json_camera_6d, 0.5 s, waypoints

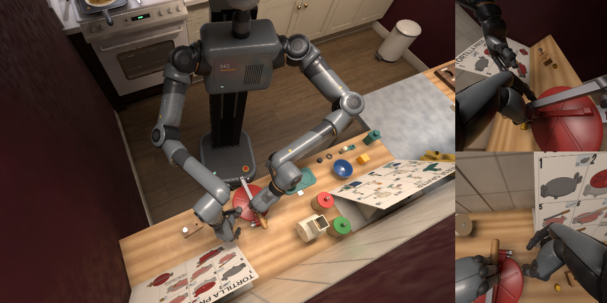R 32 270 905, 42 -5 91, -2 100 6, 18, tips 17 22 123, 26 70 125, 6 44 75, -13 40 67. L 113 222 986, -10 48 87, 74 -56 39, 2, tips 17 -33 124, 24 -57 125, 6 -45 64, -14 -42 56. Base. Camera 1070, 4 -45 -89
{"right": {"position": [0.032, 0.270, 0.905], "rotation": [0.909, 0.039, -0.416, -0.016, 0.998, 0.058], "gripper": 0.018, "thumb": [0.017, 0.022, 0.123], "index": [0.026, 0.070, 0.125], "middle": [0.006, 0.044, 0.075], "ring": [-0.013, 0.040, 0.067]}, "left": {"position": [0.113, 0.222, 0.986], "rotation": [-0.671, -0.680, 0.298, 0.735, -0.556, 0.387], "gripper": 0.002, "thumb": [0.017, -0.033, 0.124], "index": [0.024, -0.057, 0.125], "middle": [0.006, -0.045, 0.064], "ring": [-0.014, -0.042, 0.056]}, "base": [0.000, 0.000, 0.000]}

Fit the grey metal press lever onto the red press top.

{"right": {"position": [0.032, 0.270, 0.905], "rotation": [0.909, 0.039, -0.415, -0.017, 0.998, 0.057], "gripper": 0.018, "thumb": [0.017, 0.023, 0.123], "index": [0.026, 0.070, 0.125], "middle": [0.006, 0.044, 0.075], "ring": [-0.013, 0.040, 0.067]}, "left": {"position": [0.115, 0.226, 0.991], "rotation": [-0.545, -0.757, 0.362, 0.835, -0.450, 0.317], "gripper": 0.000, "thumb": [0.023, -0.057, 0.115], "index": [0.022, -0.033, 0.114], "middle": [0.006, -0.045, 0.064], "ring": [-0.013, -0.043, 0.056]}, "base": [0.000, 0.000, 0.000]}
